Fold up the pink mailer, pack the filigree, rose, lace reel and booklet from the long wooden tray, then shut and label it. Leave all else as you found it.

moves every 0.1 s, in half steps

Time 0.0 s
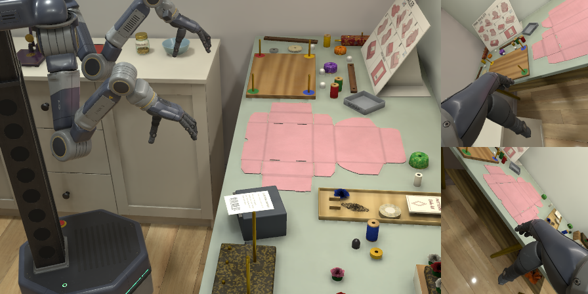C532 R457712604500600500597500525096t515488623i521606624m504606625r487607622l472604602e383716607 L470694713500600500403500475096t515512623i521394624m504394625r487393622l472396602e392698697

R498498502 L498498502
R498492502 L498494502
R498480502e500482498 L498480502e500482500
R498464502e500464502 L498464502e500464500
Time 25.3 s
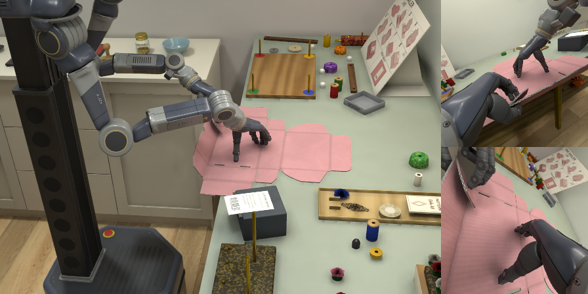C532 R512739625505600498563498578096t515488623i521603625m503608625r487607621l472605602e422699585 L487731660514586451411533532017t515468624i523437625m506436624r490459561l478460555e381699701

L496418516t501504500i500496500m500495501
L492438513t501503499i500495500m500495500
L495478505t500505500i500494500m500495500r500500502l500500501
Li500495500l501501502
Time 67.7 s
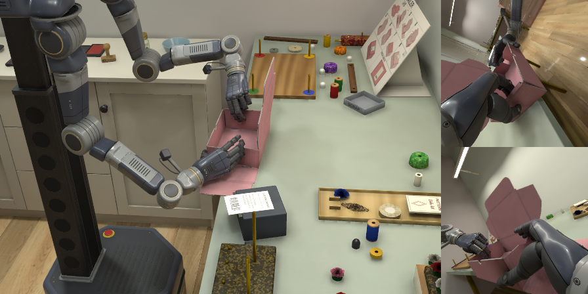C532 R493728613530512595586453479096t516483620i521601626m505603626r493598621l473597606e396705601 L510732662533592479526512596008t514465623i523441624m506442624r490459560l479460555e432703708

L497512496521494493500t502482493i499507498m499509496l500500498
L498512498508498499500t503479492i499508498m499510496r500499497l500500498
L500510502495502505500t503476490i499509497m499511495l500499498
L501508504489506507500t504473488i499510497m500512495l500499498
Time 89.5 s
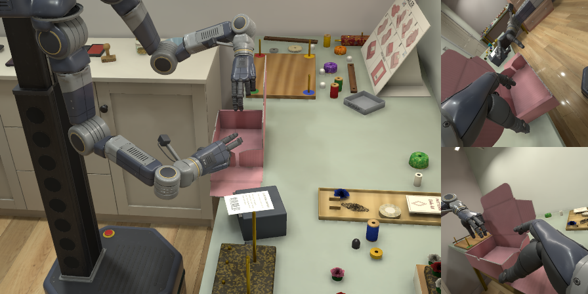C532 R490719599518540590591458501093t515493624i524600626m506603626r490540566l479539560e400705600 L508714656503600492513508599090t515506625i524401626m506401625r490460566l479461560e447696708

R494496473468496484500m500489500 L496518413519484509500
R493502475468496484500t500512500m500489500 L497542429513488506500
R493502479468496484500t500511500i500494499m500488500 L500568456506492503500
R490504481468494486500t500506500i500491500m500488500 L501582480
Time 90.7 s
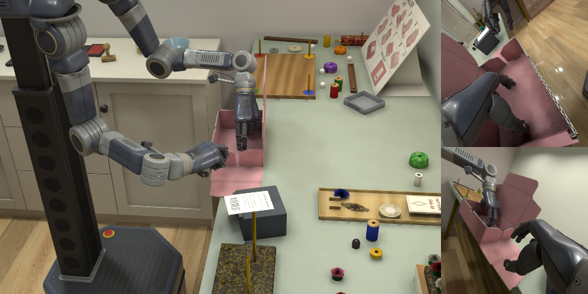C532 R486725583533583545570446547049t515515625i524580626m506579625r490540566l479539560e401705598 L509739642500600499504501600090t515507624i524401626m507402624r490460566l479461560e446697702

R480538487479496491500i500499500
R471562488491498495500 L497520506504498503500t500498500m498497502
R479572493496500497500
R498568498 Lm498496502
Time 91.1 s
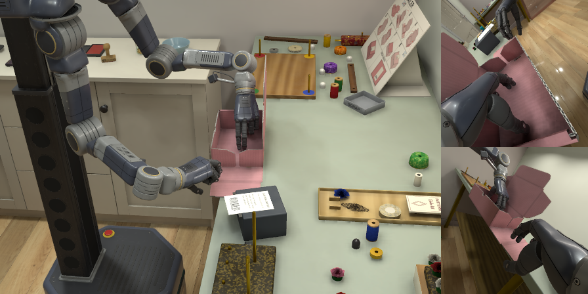C532 R481738580536585539568447552050t515514625i524579626m506579626r490540566l479539560e398705600 L509739642500600498504502600090t515506624i524401625m507402625r490460566l479461560e446697702

R532540500
R559506500 Lm497496502
R548464500
R524430503
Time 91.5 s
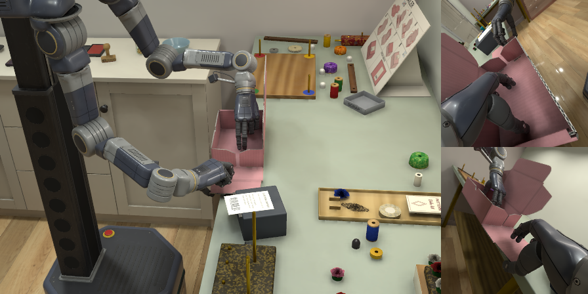C532 R490736580535585539568448552052t517512625i524579626m506579626r490540566l479539560e403705597 L509739642500600498504502600090t515506624i524401625m507402625r490460566l479461560e446697702

R512414514 L496522503t500498500
R511412526t498503500 Lm497495501
R511416542t497504500
R513422554 Lt501498501
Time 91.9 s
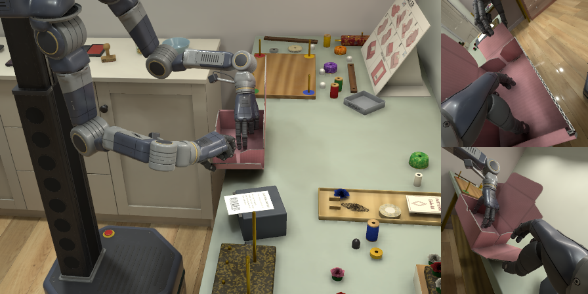C532 R492718587536585539568448552052t516512625i524579626m506579626r490540566l479539560e402705598 L509739642500600498504502600090t515506624i524401625m506401625r490460566l479461560e446697702

R511434566t497505500
R510446574t498504499
R509462580t499504499 Lm498495501
R508474578
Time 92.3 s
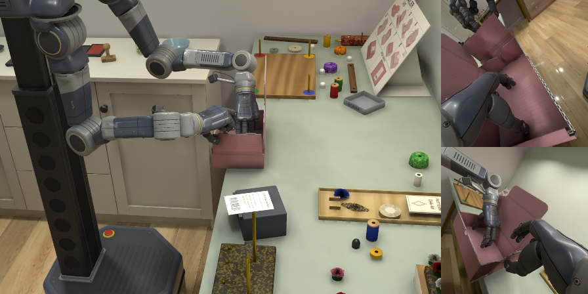C532 R495708603535585539568448552049t513515624i524579626m506579626r490540566l479539560e399705600 L509739642500600498504502600089t515505624i524401625m506401625r490460566l479461560e446697702

R506486563
R505496541t501502500
R503500521t502502500 Lm498495501
hold
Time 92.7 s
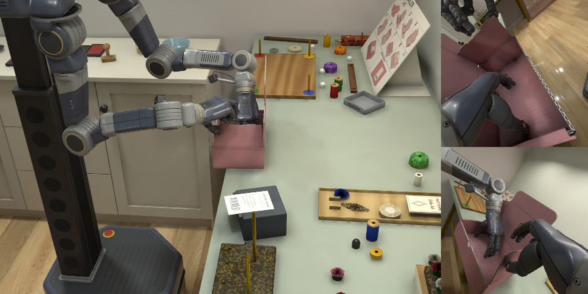C532 R495707611535585539568448552049t513515624i524579626m506579626r490540566l479539560e396706601 L509739642500600498504502600089t515505624i524401625m506401625r490460566l479461560e446697702

Rt503501500
Lm499494501
R499498492t502505500i500495500m500495500
R498484455496494497500
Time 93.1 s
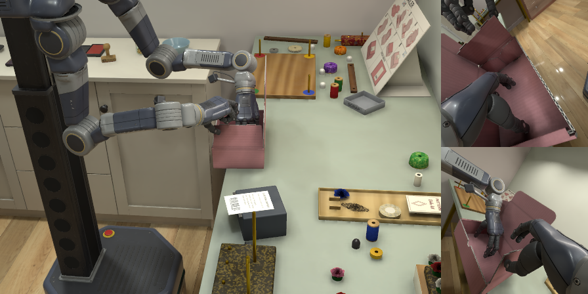C532 R495706610536585539568448552048t514515624i524578626m506578626r490540566l479539560e396706600 L509739642500600498504502600089t515505625i524401625m506401625r490460566l479461560e446697702

R497472419492486497500i500494500m500495500
R504482412489478494500t501499501i500494500m500495500 Lt501500500
R510502423485472494500t501506499i500497499m500497499r500500499l500500499
R515514433483470492500t501518496i499491498m500491497r500500497l500500498
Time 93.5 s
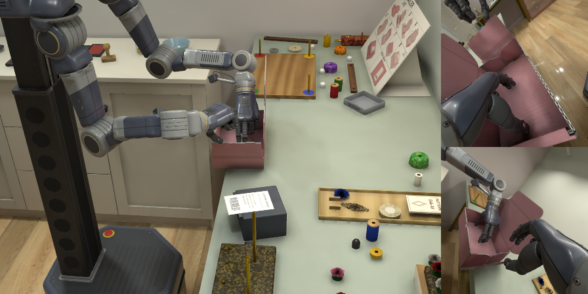C532 R496704591533587537554451568035t515520624i524571625m506571625r490540566l479539559e411704594 L509739642500600498504502600089t515505624i524401625m507401625r490460566l479461560e446697702

R518520438483468490500t502530492i498487497m500487496l500500497 Lt501500500
R518522438483468492500t502524493r500500497
R518526438481470491500t499490503i501505501m500505502r500500502l500500502 Lm498494500
R513534435481480489500r500500502l500500502
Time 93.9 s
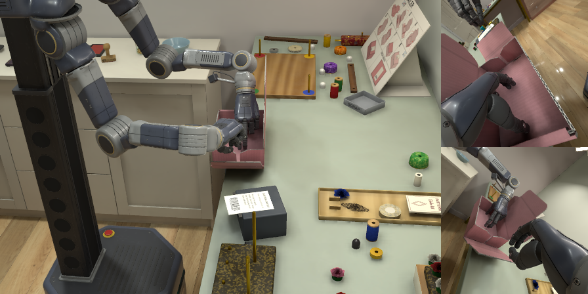C532 R500709578532589533533457584012t516537621i523564624m506564623r490540564l479539558e423698584 L509739642500600498504502600090t515506624i524401625m507401625r490460566l479461560e446697702

R505546436483492490500 Lm498493500
R500572456489498492500r500500501l500500501
R500584484492498497500
R503542521
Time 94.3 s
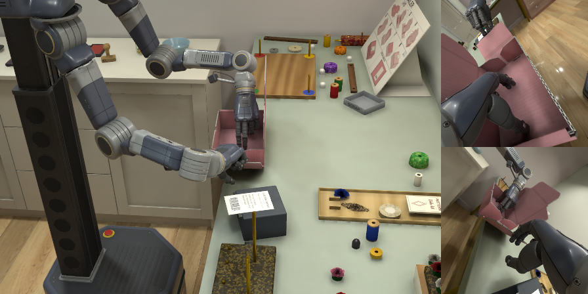C532 R500723570535589527529462588028t515524624i523565624m506570625r490540566l479539560e424697581 L509739642500600498504502600090t515506624i524401625m506401625r490460566l479461560e446697702

R508490545498500500500
R509482554504492499500i501507502m501501501
R512496544508482499500i501510502
R513508536510478501500i502511502m501503501 Lt502499501m499491501
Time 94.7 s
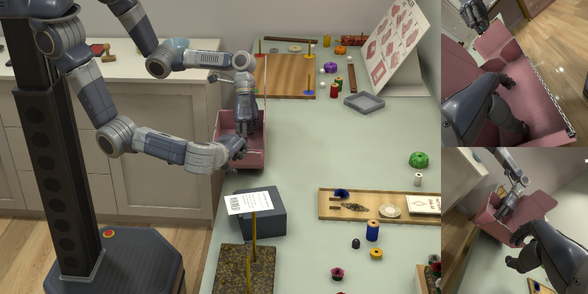C532 R502719577535587535521457588029t515524624i523567625m506569625r490540566l479539560e425697582 L509739642500600498504502600090t514506624i524401625m506402625r490460566l479461560e446697702

R515508538512480500500i502510502m501503501
R513494552521488497500
R509486572531496496500
R505492581531500496500i499497499
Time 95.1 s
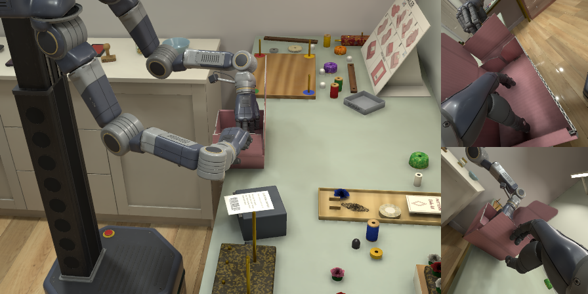C532 R504717590534578553513441579034t515524624i525574626m507571626r490540566l479539560e427696584 L509739642500600498504502600091t516505625i524401625m506397625r490460566l479461560e446697702

R506504577527500496500i499495499 Lt500499500i500502501m500501501
R507514568517500496500m499499499 Lt499495501i500504501m500507500r500499498l500499498
R506522557504502497500i500497500m499499500 Lt500489502i500506502m501510501r500500497l501500497
R500520542488504496500i500499500 Lt500487502i500506501m501510501
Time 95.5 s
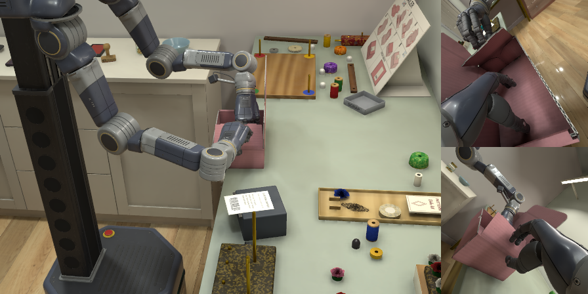C532 R505720604536572559512434574030t515524624i524567625m506570625r490540566l479539560e423699590 L509739642500600499503501600090t516506625i524404626m506397624r490460564l479461557e446697702

R495516534476504499500 Lt500488502i500504501r500500497l501499497
R494516527467504502500 Lt500490502r500500497l501500498
R493516523464502501500i500503501 Ll500500498
R492516517462502501500 Lt500492502i500502500m500506501r500500497l500500498
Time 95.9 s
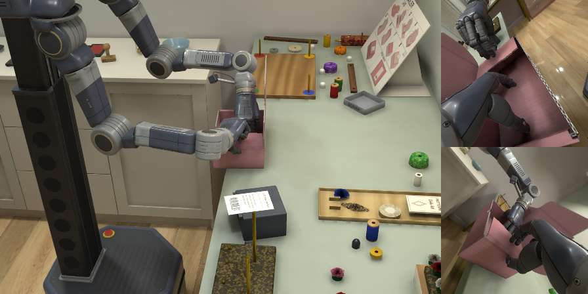C532 R504723608538584539514453587031t513523624i523569625m506570626r490540566l479539560e418702594 L509739642500600498503502600089t516505625i524404626m506399625r490460561l479461555e446697702

R492518513462502501500t502499500i501498500m500495499 Ll500500498
R492520511461500503500i501495500m500494499 Lr500499497l500499498
R492520511461500503500i501499500 Ll500499498
R491520509464502501500m500496500
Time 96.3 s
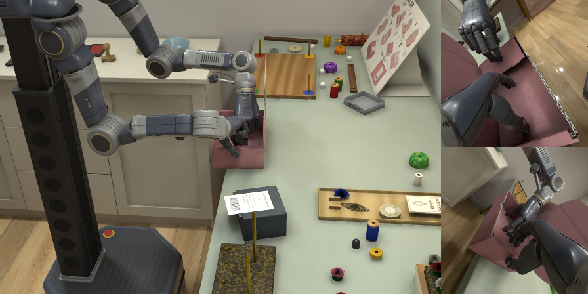C532 R503727609537592514515480597030t514521624i524567626m506564625r490540566l479539560e414703595 L509739642500600498503502600089t516505625i524404626m506399624r491459558l479460552e446697702

R489520507464500501500m500496501 Lt500493501r499499498
R492520503461500503500t501501500i500499500m500501500
R492522501461500505500t502508499i499495499m500498499r500500499l500500499 Ll500499499
R500522500461502503500r500500498l500500498 Lr500498499
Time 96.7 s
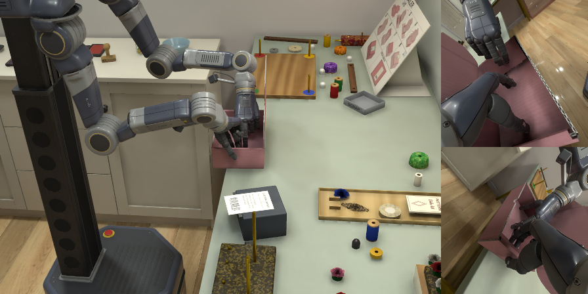C532 R502731609536593488515507599026t514523624i523566625m506564625r490540565l479539559e412703597 L509739642500600499503501600089t515506625i524404626m506399624r490459556l478459551e446697702

R508522497465504503500m500496499 Lt500494501i500501500m500506501r500498500
R507514495484502502500t501507499i500498500m500497499r500501498l501501498 Lt500496501m500505501r500499501l500500501
R503506492500500500500t500508499i500498500m500497499r500501498 Li500500501r500500502l501501502
R501502490508498499500t500508498m500497499l500501498 Lt500497501i500499500m500504501r500501503l501501503
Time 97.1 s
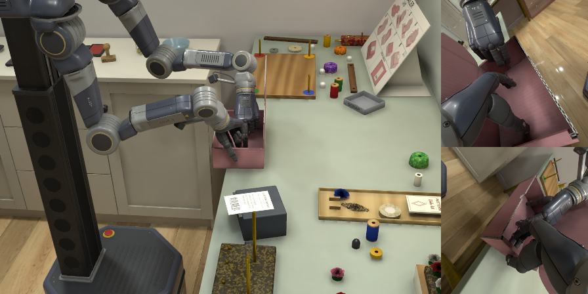C532 R502732608535591480516516598020t515527624i523563625m506562624r491541563l479540557e412703597 L509739642500600499503501600089t515505625i524404626m506399624r490458558l478459552e446697702

R499502492512498498500t500509498i500496499m500495499r499500498 Lt500498500r500501503
R499502492512498498500t500509498i500494499m500494498 Lt500496501i500501500m500505501
R499500492512498500500t500509498m500493497l500500499 Lt500492501i500502500m500507501r500500499
R501500490516496500500t500510498i499493498m500492497r500501499 Lt500493501m500506501l500499499
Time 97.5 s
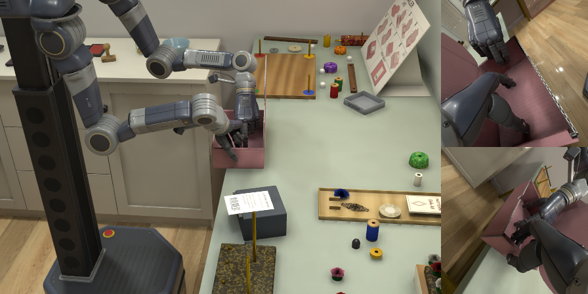C532 R502732608537592490513506599018t515529623i524563625m506561625r490541561l478540556e412703596 L509739642500600499503501600090t515506625i524403626m506399624r490458559l479459554e446697702

R501500490518494500500t501511498i499492498m500491497l501500499 Lt500494501r500499498l500499498
R501498490518494500500t501512497i498491497m499490496r500501498l501500499 Lt500495501i500501500
R501498492520494501500t501513497i498490497m499490496 Lt500496501m500505501l500501500
R501498492520494501500t501514496i498489497m499489495l500500499 Lt500497501i500499500m500504501r500501501l501501501
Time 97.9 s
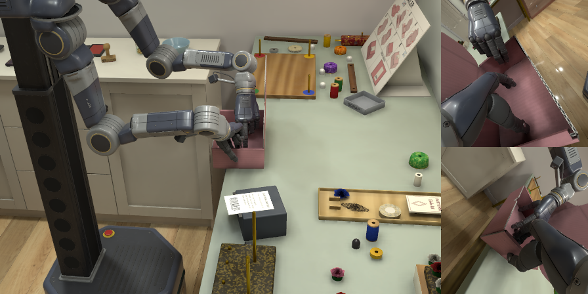C532 R502732607536593505509491599015t515532623i523563625m506561625r490542560l479540554e414703595 L509739642500600499503501600090t515506625i524403626m506399624r490457558l478459553e446697702

R501496492520494501500t501514496m500488495 Lt500498500r500501502l501501502
R501496492520494501500t501515496i499487496m500486494r500500499l500500499 Lt500499500m500503501r500501503l501501503
R501496492522492501500t501516495i499486495m499485493 Lt500498500r500501503
R501496494522492501500t501517495m499484492r500501499l500501499
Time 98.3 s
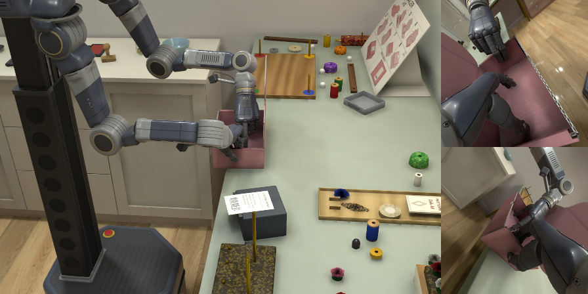C532 R502732606535591522503476597013t515533623i524562626m506560626r490541559l478540554e416702594 L509739642500600499503501600090t515506624i524403626m506399624r490459561l479460556e446697702

R501496494520494501500 Lt500499500i500499500r500500502l500500501
Rt501519494i497485495m499484492r500501499l500501499 Ll500500501
Rt501519493i497485494m498483490r500501498 Lr500500502l500500502
R500496498t501520493i497484494m498482490l501500499
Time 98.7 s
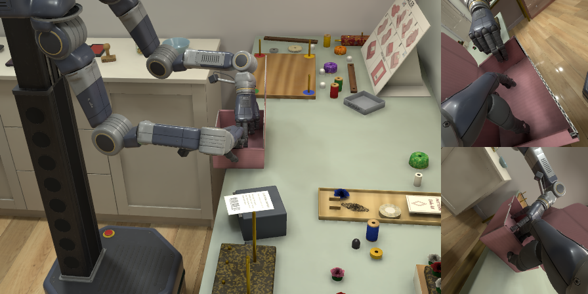C532 R502732606534590528502470595013t515533623i525562626m507561626r490543557l478542552e418701593 L509739642500600499503501600091t515506624i524403626m506399624r490459563l479460557e446697702

Rt501521492m498481489
R500496498504498501500t501522492i496483493l500500499 Lm500502501
R501494496510498501500 Lt500500501r500501501l500500501
R503492494518498502500
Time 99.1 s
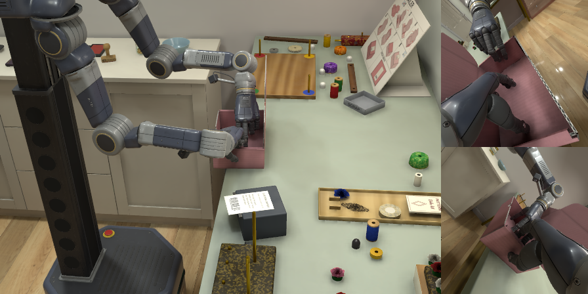C532 R502732606533589532501465594008t513534623i522557624m500557624r490543557l478542551e419701592 L509739642500600499503501600090t515506625i523403626m506399624r490460564l479461558e446697702

R503490494522496503500t503523491i498487495r500500499
R503490496524496501500t503523491m504484491 Lt500499500m501503501
R503488496524496501500 Lt499496500i500501500m501504501r500499499l501500499
R500488498522496503500 Lt499495501m500505501r500499498l500500498
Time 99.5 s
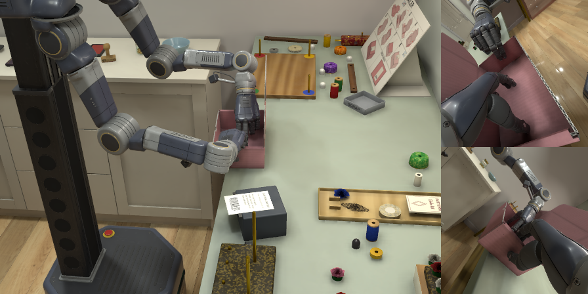C532 R502731606530583548499450587006t515534623i522555624m508555625r490543556l478541551e423699590 L509739642500600498503502600091t516507624i524403626m506399624r490460564l479460558e446697702

R500490500514498502500 Lr500500497
R498492500 Lt499496501i499500500m500504501r500500497l500500498
Lt499497500i500499500m500503501r500500499
R498492500 Lt499498500
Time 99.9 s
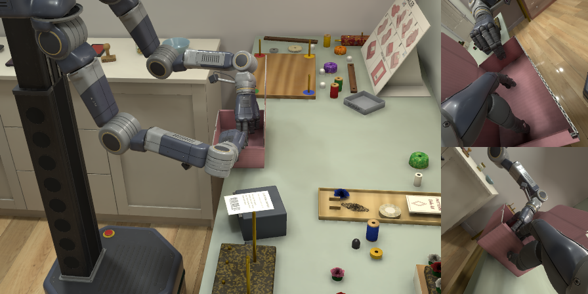C532 R502731606530581550499448585006t515534623i522555624m509555625r490543556l478541551e424699590 L509739642500600498503502600091t515507624i524403626m506399624r490459562l479460556e446697702

Rt500522491i499492497m496487491 Lr500500501l500500501
R498496500494502501500t499518494i500494498m496488493 Lt500499501i500499500
R496498499486504502500t499516495i500495499m497489493 Lr500500502
R496498501482506502500t499513496i500496499m499490494 Lm500502501l501500501
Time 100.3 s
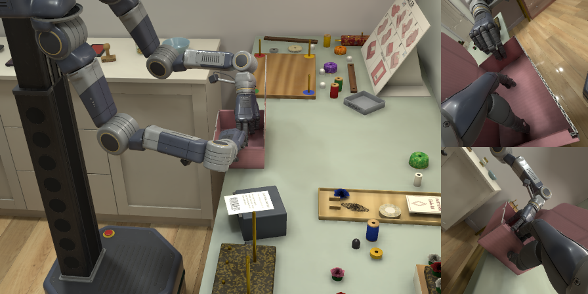C532 R502731605530585543502455589006t515534623i524556625m506556625r490543556l478541551e422699590 L509739642500600499503501600090t515506625i524403626m506399624r490460563l478460557e446697702

R498500502480506501500t499511497i499497499m499489493 Lt500497500m500504501
R498506502475510503500t499510497i499498499m499490493 Lt500493501i500502500m500506501r500500499l500500499
R497514504473512506500t498507498i500499499m499491494 Lt500492501r500500497l500500498
R498522502482506516500m500490494
